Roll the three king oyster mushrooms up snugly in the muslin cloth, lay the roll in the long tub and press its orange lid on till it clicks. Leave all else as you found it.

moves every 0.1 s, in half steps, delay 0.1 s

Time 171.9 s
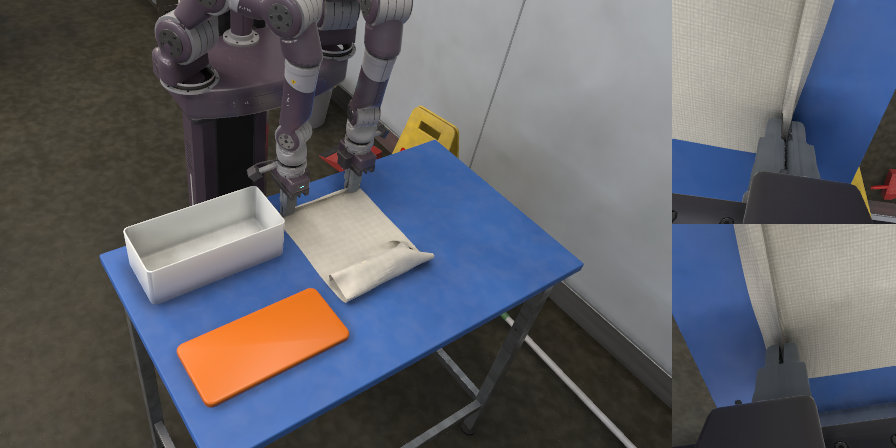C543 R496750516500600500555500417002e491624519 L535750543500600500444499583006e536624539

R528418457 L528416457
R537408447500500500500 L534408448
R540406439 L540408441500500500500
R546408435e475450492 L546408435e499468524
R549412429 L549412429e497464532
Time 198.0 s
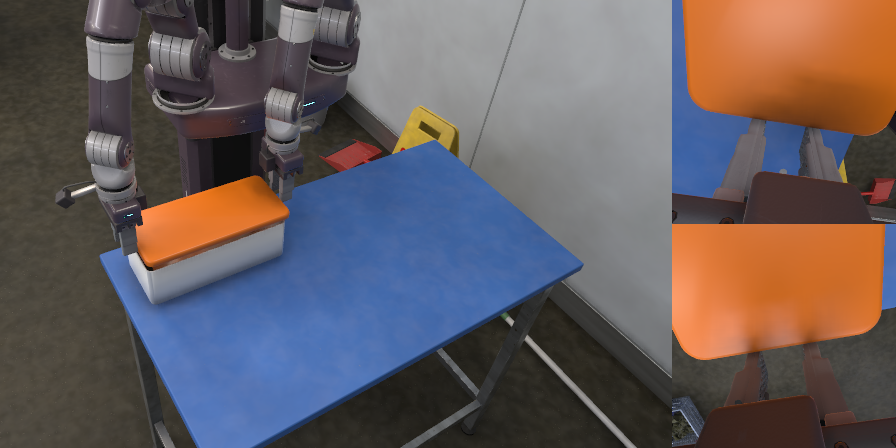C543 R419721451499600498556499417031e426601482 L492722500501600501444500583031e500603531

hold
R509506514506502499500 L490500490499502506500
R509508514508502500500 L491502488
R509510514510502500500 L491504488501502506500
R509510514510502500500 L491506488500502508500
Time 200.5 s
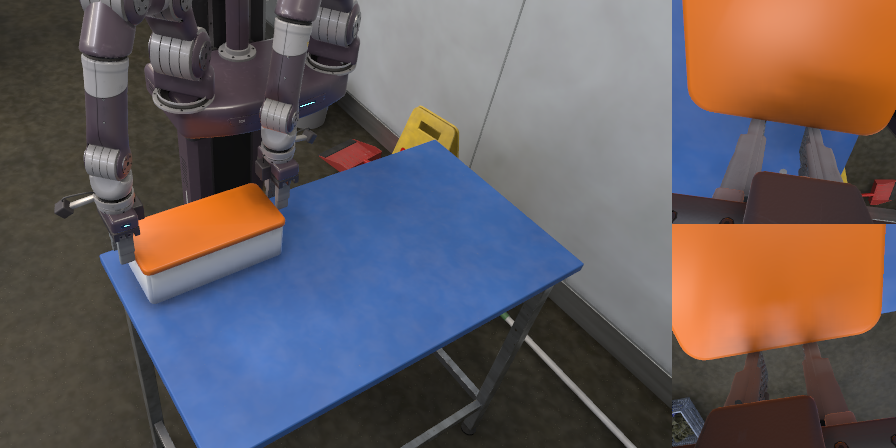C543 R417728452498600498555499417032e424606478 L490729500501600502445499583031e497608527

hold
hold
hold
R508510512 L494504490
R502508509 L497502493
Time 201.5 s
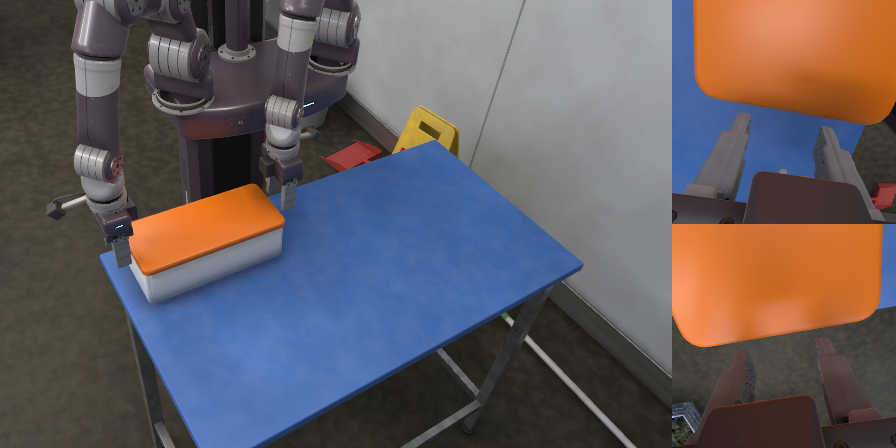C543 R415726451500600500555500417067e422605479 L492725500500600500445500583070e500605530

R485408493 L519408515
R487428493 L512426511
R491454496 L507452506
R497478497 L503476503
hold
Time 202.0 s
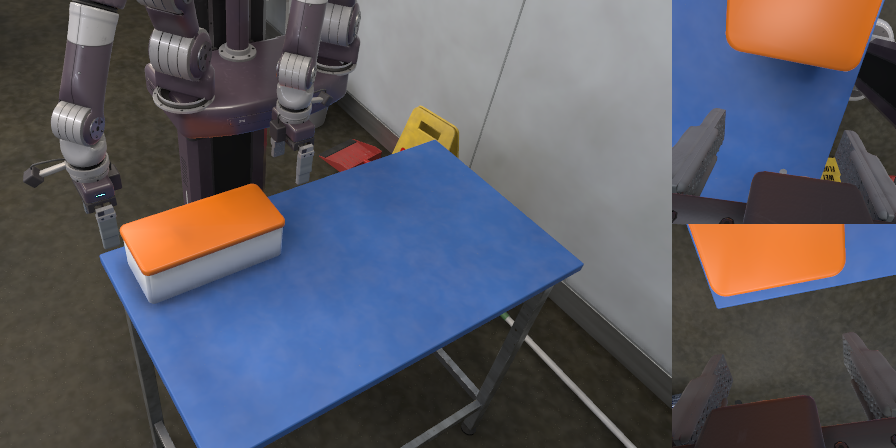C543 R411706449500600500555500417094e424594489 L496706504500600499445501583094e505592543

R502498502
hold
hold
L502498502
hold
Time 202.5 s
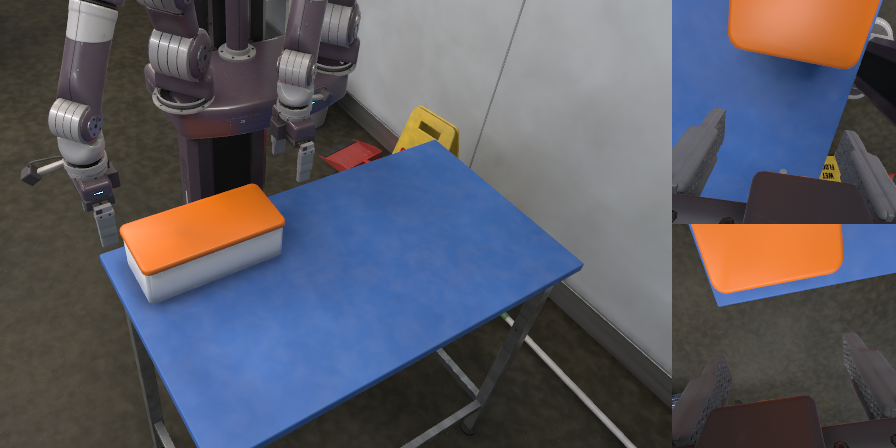C543 R411705448500600500555500417094e424594490 L496705504500600500445500583094e505591544

hold
hold
hold
hold
hold
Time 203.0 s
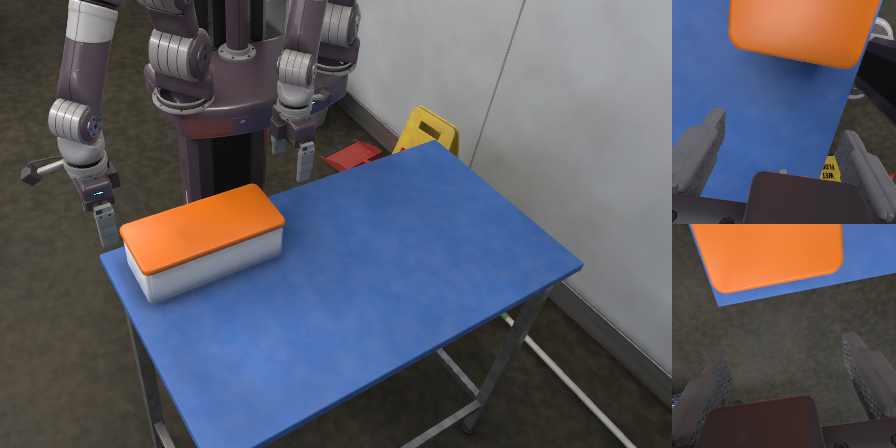C543 R411705448500600500555500417094e424594490 L496705503500600500445500583094e505591544

done
